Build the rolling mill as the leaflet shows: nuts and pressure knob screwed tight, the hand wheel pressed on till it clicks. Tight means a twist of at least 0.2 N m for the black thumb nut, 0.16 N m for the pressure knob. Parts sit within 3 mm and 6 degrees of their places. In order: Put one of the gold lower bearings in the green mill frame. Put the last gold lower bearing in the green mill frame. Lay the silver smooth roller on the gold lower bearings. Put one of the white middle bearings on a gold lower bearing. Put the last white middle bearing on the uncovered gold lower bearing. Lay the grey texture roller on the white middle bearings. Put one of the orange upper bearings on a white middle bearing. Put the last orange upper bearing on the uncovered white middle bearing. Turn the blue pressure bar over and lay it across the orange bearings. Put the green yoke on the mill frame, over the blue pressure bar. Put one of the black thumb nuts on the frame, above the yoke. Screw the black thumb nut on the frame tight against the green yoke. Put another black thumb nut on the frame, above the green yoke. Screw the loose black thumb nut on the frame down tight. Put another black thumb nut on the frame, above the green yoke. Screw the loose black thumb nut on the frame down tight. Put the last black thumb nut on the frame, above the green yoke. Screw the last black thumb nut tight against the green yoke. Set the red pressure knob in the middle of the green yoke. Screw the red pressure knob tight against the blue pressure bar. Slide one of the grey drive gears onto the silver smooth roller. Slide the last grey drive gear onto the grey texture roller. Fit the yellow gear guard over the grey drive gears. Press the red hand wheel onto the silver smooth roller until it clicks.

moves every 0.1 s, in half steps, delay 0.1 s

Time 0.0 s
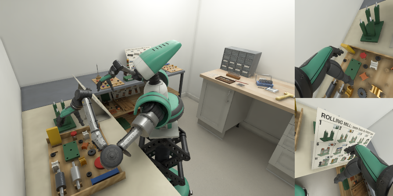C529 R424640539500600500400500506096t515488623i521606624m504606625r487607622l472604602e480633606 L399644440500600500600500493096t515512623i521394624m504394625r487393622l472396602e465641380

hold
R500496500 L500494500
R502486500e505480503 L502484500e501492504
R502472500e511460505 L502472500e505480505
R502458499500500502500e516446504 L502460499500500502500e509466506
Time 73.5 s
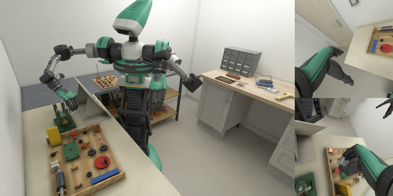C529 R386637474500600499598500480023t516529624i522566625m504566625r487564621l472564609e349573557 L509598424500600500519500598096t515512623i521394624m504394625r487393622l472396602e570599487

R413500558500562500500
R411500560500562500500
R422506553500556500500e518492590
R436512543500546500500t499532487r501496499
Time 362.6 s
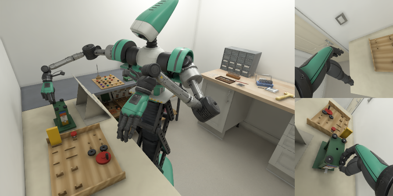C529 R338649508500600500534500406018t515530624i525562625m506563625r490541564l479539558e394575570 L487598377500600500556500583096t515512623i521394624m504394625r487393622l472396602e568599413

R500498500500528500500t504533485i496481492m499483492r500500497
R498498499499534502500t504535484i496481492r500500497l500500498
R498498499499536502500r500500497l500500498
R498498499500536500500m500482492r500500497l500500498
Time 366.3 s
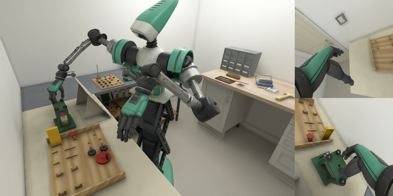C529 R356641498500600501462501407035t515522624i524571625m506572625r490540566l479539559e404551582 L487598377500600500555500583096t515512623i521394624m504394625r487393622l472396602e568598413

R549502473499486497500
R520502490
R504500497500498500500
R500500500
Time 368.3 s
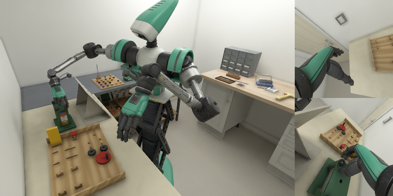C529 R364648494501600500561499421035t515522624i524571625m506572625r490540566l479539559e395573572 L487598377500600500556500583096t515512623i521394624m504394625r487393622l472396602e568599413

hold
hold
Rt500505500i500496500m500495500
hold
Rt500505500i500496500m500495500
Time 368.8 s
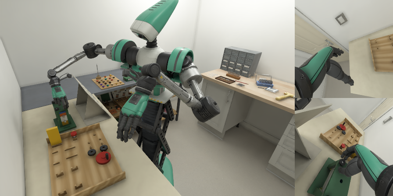C529 R364648494501600500561500421030t515524624i524569625m506569625r490540566l479539559e395573572 L487598377500600500556500583096t515512623i521394624m504394625r487393622l472396602e568598413

Rt500504500i500496500m500495500
Rt500504500i500496500m500495500
Rt500504500i500496500m500499500
R500500500t500499500i500496500
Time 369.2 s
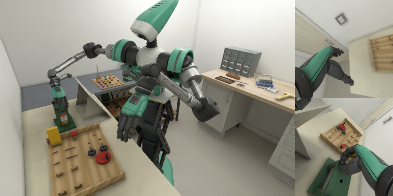C529 R364648494501600500561500421021t515529625i524564625m506565626r490540566l479539559e395573572 L487598377500600500556500583096t515512623i521394624m504394625r487393622l472396602e568599413

Rt500506498i499498499m500495498
Rt502520493i498492497m500488495r500501498l500501498
Rt503529489i498488496m499485494r500500497l501500497
Rt503527490i498488496r500500497l501501497
Rt502526490r500500497l501501498
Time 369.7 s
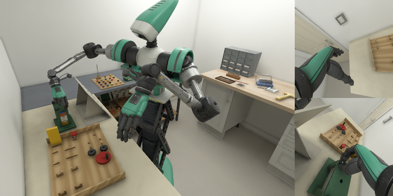C529 R364649494501600500561500421017t516531624i524563625m506563625r490540563l479539557e395573572 L487598377500600500556500583096t515512623i521394624m504394625r487393622l472396602e568599413

R500498500500508500500r500500497l500500498
R501498498500520500500i498488496r500500497l500500498
R501498498500532500500
R501498498500536500500t504527489i498487496m500486494r500501497l500501498
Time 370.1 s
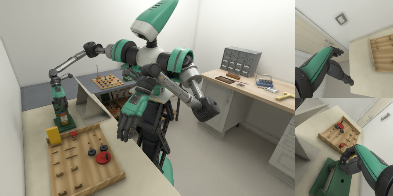C529 R364649494501600500553500415017t514531624i524562625m505563625r490540560l479540554e395572574 L487598377500600500556500583096t515512623i521394624m504394625r487393622l472396602e568599413

R499498497500536500500t506531487i498486495m500484493l500501498
R499500497500536500500t508534484i497485494m500482491l500501498
R498500499500536500500t509536483i497484494m499481491r499501498l500501498
R498498499499536502500t511536483i497485494
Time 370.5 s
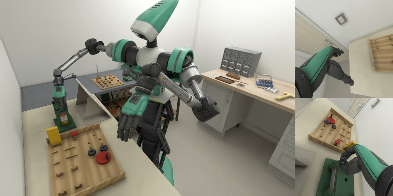C529 R365649494502600500530500405016t510532624i524561624m507564625r490541557l478541552e397567577 L487598377500600500556500583096t515512623i521394624m504394625r487393622l472396602e568598413

R496498498499536502500m498480490r500501499
R496498498499536502500t515536482r500502499
R496498498500538500500
R495498497502538501500
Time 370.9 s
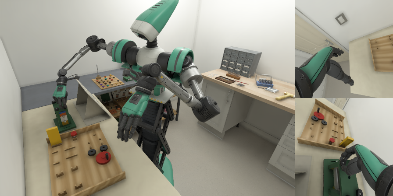C529 R365649494501600500505500400014t506533623i525559624m506564626r490543556l478542551e400562580 L487598377500600500556500583096t515512623i521394624m504394625r487393622l472396602e568599413

R495498497501538503500t519536483m499479490
R494498499499538502500
R496498500500530500500t521536482i496486494
Ri495482493m501485492
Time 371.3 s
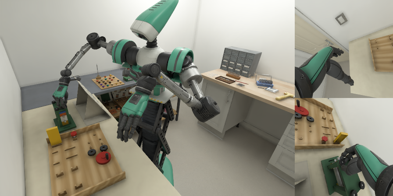C529 R365649494501600500480500402012t507533623i525561625m504560624r490543556l478542551e401557581 L487598377500600500556500583096t515512623i521394624m504394625r487393622l472396602e568598413

R503498499
Rt521535482
hold
Rt512519494i498490497m501492497
Rt499500500i500499500m500499500
R503494499t500499500i500501500m500501500
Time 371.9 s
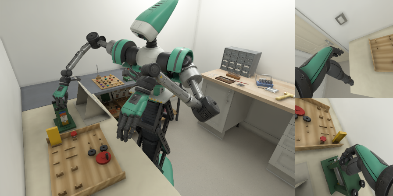C529 R365649494502600500477500403014t507533623i524562625m504561625r490543556l478542551e401556581 L487598377500600500556500583096t515512623i521394624m504394625r487393622l472396602e568599413

R502486501t501499500i500502500m499501500
R502470501t502499500i500503500m500502500
R502452501t502499500i500503500m500502500
R500456500t503491500i500508500m501509500r500498504l500499503
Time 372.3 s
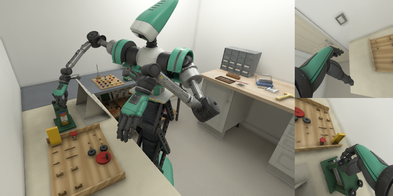C529 R365644494502600500476501403019t507530623i525565625m504563625r490543556l478542551e402555581 L487598377500600500555500583096t515512623i521394624m504394625r487393622l472396602e568599413

R500476500t505492501i499506500m501507500
Rt506494501m502505500r500498507l501498506
Rr500500504
Rt503500500m501501500r500500504l500500503
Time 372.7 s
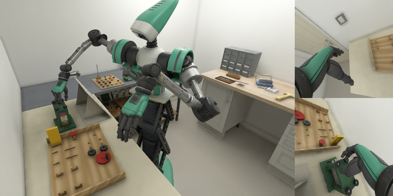C529 R365640494501600500476501403034t513522624i524571625m505570625r490541562l478540556e404552583 L487598377500600500556500583096t515512623i521394624m504394625r487393622l472396602e568598413

Rl500500502
Rt501500500r500500502l500500502
R505498494500486500500t501494500i500506500m500506500
R513498478500462500500t500492500i500508500m500508500r500499501
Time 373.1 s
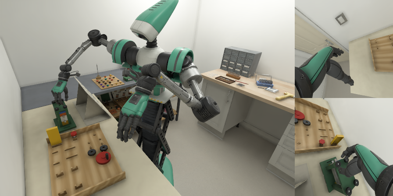C529 R365640494501600500477501403034t515522624i524571625m506571625r490541565l478539559e404552583 L487598377500600500556500583096t515512623i521394624m504394625r487393622l472396602e568599413

R520500463500440500500t500493500r500499501
R526500457500430500500
R528500456498430499500
R526500460500432500500
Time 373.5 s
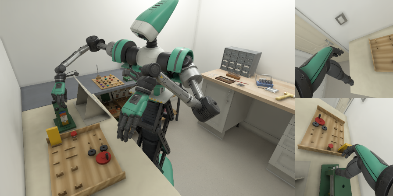C529 R369640486501600501520500402050t515515624i524579625m506579625r490540566l478540559e399562580 L487598377500600500556500583096t515512623i521394624m504394625r487393622l472396602e568599413

R526500461500434500500
R523498462500438500500
R522498464500440500500
R523500462501438498500
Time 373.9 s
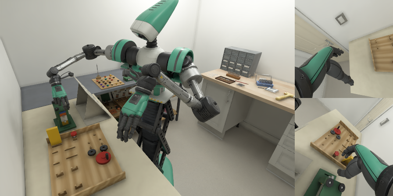C529 R374640478500600500562500422050t515514624i524579625m506579625r490540566l478540559e393575570 L487598377500600500556500583096t515512623i521394624m504394625r487393622l472396602e568599413

R524502465503438499500
R520502468502444501500
R518504473500450500500
R516510477500450500500
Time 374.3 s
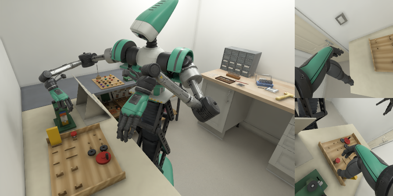C529 R379640471500600500589500455050t515514624i524579625m506579625r490540566l478540559e390586555 L487598377500600500556500583096t515512623i521394624m504394625r487393622l472396602e568598413

R515518478500446500500
R516528477502438501500
R517538475502428501500e505518416
R517544475500420500500
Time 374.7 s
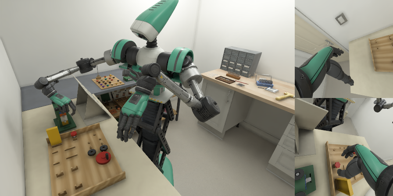C529 R382645466500600500600500496050t515514624i524579625m506579625r490540566l478540559e390593541 L487598377500600500555500583096t515512623i521394624m504394625r487393622l472396602e568598413

R517546475500418500500
R516544477502422501500e515502423
R512542479501428503500e512488435
R511540481499432502500e512486444
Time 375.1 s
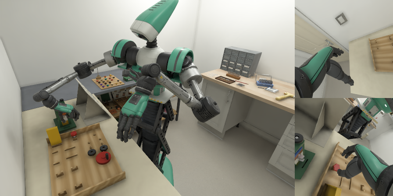C529 R385654461500600501586500551050t515514624i524579625m506579625r490540566l478540559e393595523 L487598377500600500555500583096t515512623i521394624m504394625r487393622l472396602e568599412

R513540482500434500500e515490447
R513540482500436500500e516492454
R509530487500450500500
R504514493500474500500
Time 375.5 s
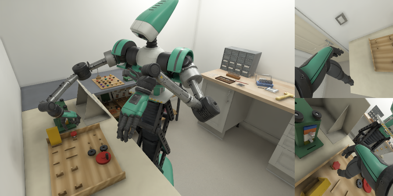C529 R387663458500600500553500585050t515514624i524579625m506579625r490540566l478540559e396593512 L487598377500600500556500583096t515512623i521394624m504394625r487393622l472396602e568599413

hold
hold
hold
hold
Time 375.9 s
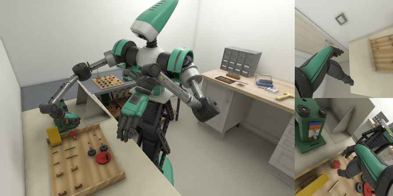C529 R387664457500600500548500588050t515514624i524579625m506579625r490540566l478540559e397593510 L487598377500600500556500583096t515512623i521394624m504394625r487393622l472396602e568599412

hold
R502518501500498500500
R501534503500496500500
R501544503
R499544502
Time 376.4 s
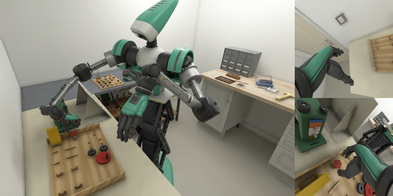C529 R388667457500600500546500589050t515514624i524579625m506579625r490540566l478540559e397594509 L487598377500600500556500583096t515512623i521394624m504394625r487393622l472396602e568599413

R500540500
R500530500
R500516500
hold
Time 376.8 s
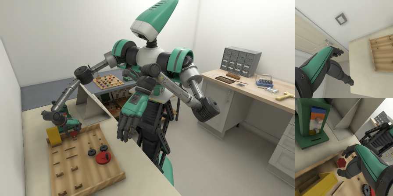C529 R388675457500600500546500589050t515514624i524579625m506579625r490540566l478540559e400598507 L487598377500600500556500583096t515512623i521394624m504394625r487393622l472396602e568599413

hold
hold
Rt500506500i500495500m500495500
hold
Ri500495500m500495500
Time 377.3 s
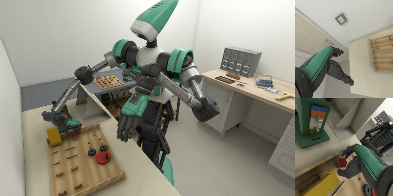C529 R388676457500600500546500589045t515517624i524577625m506576625r490540566l478540559e400598506 L487598377500600500556500583096t515512623i521394624m504394625r487393622l472396602e568599413

Rt500504500i500496500m500496500
Rt500503500i500496500m500496500
Rt500503500i500496500m500496500
Rt500504500i500496500m501496500
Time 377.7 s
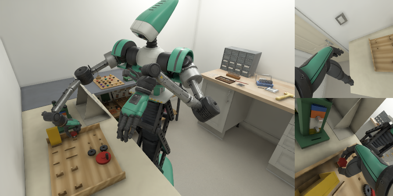C529 R388676457500600500546500589035t515521624i524571625m506571625r490540566l478540559e400598506 L487598377500600500556500583096t515512623i521394624m504394625r487393622l472396602e568599413

Rt500499500i500495500m501500500
Rt501511498i499495499m500495499r500500499l501500499
Rt502525493i499490497m499490496r500500497l501500498
R500496500t504535488i498486496m499485494l501500497
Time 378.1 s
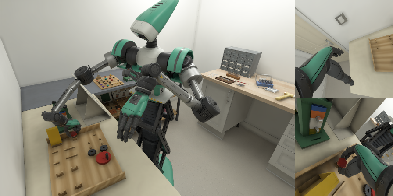C529 R388676457500600500546500589032t515522624i524569625m506569625r490540565l479540559e400598506 L487598377500600500556500583096t515512623i521394624m504394625r487393622l472396602e568599413

R500486500i498485495r500500497
R500468500t503533488i498483495m500484494r500500497l500500498
R500446500t503529490i498484496m500485495r500500497l500500498
R500446500t502523493i499487497m500488496r500500497l500500498
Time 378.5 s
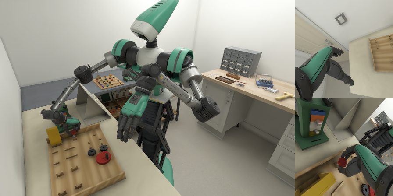C529 R387672457500600500546500589030t515524624i524569625m506569625r490540561l479540556e399597508 L487598377500600500556500583096t515512623i521394624m504394625r487393622l472396602e568599413

R500470500t502525493r500501497l500501498
R502492501t502523493l500501498
Rr500501498l500501498
Rl500501498
hold
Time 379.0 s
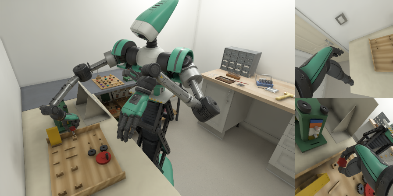C529 R388666457500600500546500589030t515524624i525569625m507569625r490541558l478541552e397594510 L487598377500600500556500583096t515512623i521394624m504394625r487393622l472396602e568599413

Rr499501499
R493476510500512500500
R480436523500534500500e474468540
R467404535500550500500t502525492r500502499e463448558
R464394542500558500500e465446567
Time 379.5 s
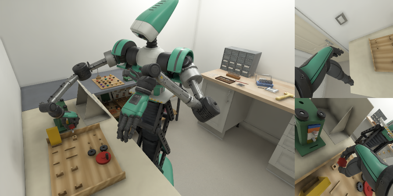C529 R386660459499600500556500583030t515524624i525569625m507569625r490542556l478542551e395592513 L487598377500600500556500583096t515512623i521394624m504394625r487393622l472396602e568599413

R461394548500560500500t503528491i497485496m499486495e471456573
R459398551501562498500t503531489i497483495m499484494e478462576
R454420558501560498500t503533488e484470574
R448452561501554498500
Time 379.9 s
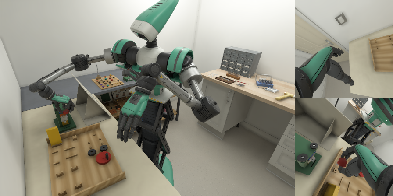C529 R378639469499600500585501552030t515524624i524569625m506569625r490543556l478542551e388582528 L487598377500600500556500583096t515512623i521394624m504394625r487393622l472396602e568598413

R440480569500550500500
R435494578500552500500t503529490i498484495m500486495
R429498586500554500500t502523493i498487496m500489496
R424500592500556500500t503526492i498486496m500487496
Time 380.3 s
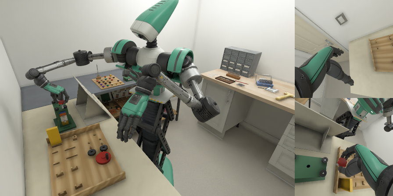C529 R365632483500600501599500516030t515524624i524569625m506569625r490543556l478542551e387579543 L487598377500600500556500583096t515512623i521394624m504394625r487393622l472396602e568599412

R434508581500550500500t503530490i498484496m500486495
R452524557500538500500t503533488i498482495m499484494
R473528532500522500500
R489516513t503530490i498484495m499486494
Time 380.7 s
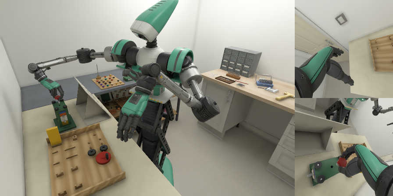C529 R352635499500600500598500481030t515524624i524569626m506569625r490543556l478542551e388578553 L487598377500600500556500583096t515512623i521394624m504394625r487393622l472396602e568599412

Rt502523493i499487496m500489496
R500500500
hold
hold
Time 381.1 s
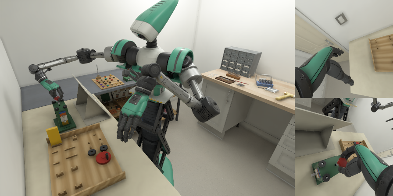C529 R350637500501600500597500477030t515524624i524569625m506569625r490543556l478542551e388578553 L487598377500600500556500583096t515512623i521394624m504394625r487393622l472396602e568599412

hold
R499506502
R501514503
R501514503
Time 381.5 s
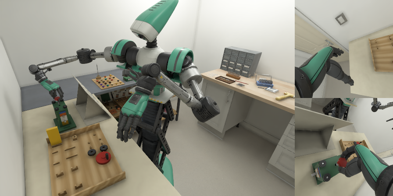C529 R350638501500600500597500477030t515524624i524569625m506569625r490543556l478542551e388579553 L487598377500600500556500583096t515512623i521394624m504394625r487393622l472396602e568599412

R503508499
R501504498
R501504498
R500506500
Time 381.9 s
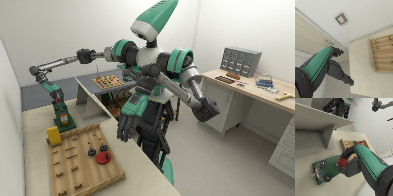C529 R351640501501600500597500477030t515524624i524569625m506569625r490543556l478542551e388579553 L487598377500600500556500583096t515512623i521394624m504394625r487393622l472396602e568599412

R500508500
R500506500
hold
hold
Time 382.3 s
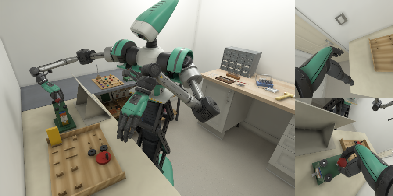C529 R350641501501600500597500477030t515524624i524569625m506569625r490543556l478542551e388580553 L487598377500600500556500583096t515512623i521394624m504394625r487393622l472396602e568599412

hold
R500502500
R500506500500508500500
R500506500499544502500
R500502500499584502500t502526492i497487496
R499502502499606502500t502529491i497485496m500487496
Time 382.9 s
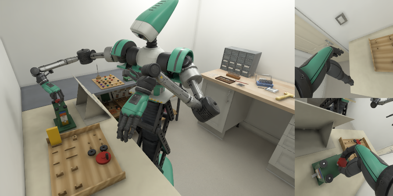C529 R351642501500600500594500465030t515523624i524568625m506568625r490543556l478542551e389579556 L487598377500600500556500583096t515512623i521394624m504394625r487393622l472396602e568599412

R499500502498604499500t503532489i497484495m500486495
R498500499498568499500t503534488i498483495m500485494
R498500499498528499500
hold
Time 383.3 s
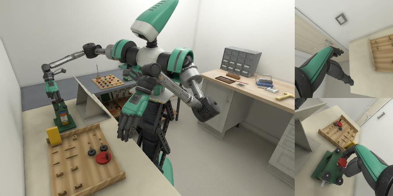C529 R351642501501600500554500416030t514524624i523568625m507568625r490543556l478542551e394573572 L487598377500600500555500583096t515512623i521394624m504394625r487393622l472396602e568599412

Rt504530490i498485496m499486495
Rt503523494i498488497m499490497
R500502500500502500500t501508498i499496499m500496499
R501504503500498500500t499500500i500501500m501500500
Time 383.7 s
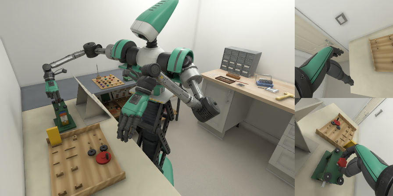C529 R351642501501600500551500414030t514524624i524569625m506568625r490543556l478542551e395572573 L487598377500600500556500583096t515512623i521394624m504394625r487393622l472396602e568599412

R501504503500476500500t500499500i500501500m500501500
R499504502500450500500t500499500i500502500m500502500
R497502501500438500500t500498500i500502500m500502500e479522447
R498500499502442501500t500494500i500505500m500505500r500499501l500499501
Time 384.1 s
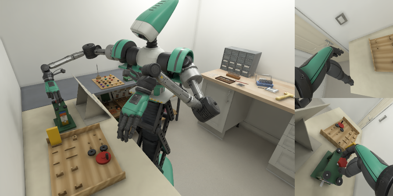C529 R351643501501600499565499424034t514522624i524571625m507571625r490543556l478542551e393575569 L487598377500600500555500583096t515512623i521394624m504394625r487393622l472396602e568599412

R500498500502462501500i500507500m500507500r500500503l500499504
Ri500505500r500499504l500499503
Rt501499500i500501500m500502500r500497505l501499505
Rr500498506l501499504
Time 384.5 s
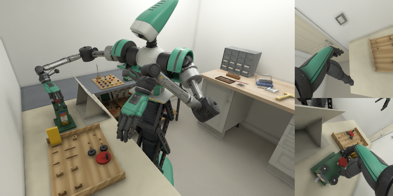C529 R350643501500600500584500445047t514516624i524578625m507578625r490543559l478540554e390577562 L487598377500600500556500583096t515512623i521394624m504394625r487393622l472396602e568599413

Rr500500503l501499504
Rr500500502l500500502
Rr500500502
Rl500500501
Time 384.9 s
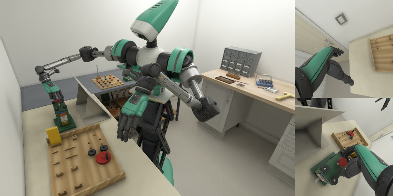C529 R350643501500600500584500445046t515516624i524577625m507578625r490541564l479539559e390577562 L487598377500600500556500583096t515512623i521394624m504394625r487393622l472396602e568599413

R507498499
R518498500
R529500501
R536500504
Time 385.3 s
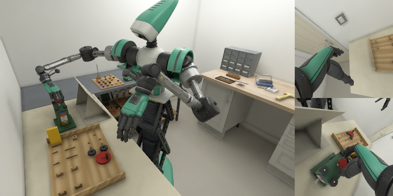C529 R352643501500600500584500445046t515516624i524577625m507578625r490541565l478539560e391577563 L487598377500600500556500583096t515512623i521394624m504394625r487393622l472396602e568599413

R540500500501500498500
R539500488t501506500
R533498474t500508500
R523498462t498510500
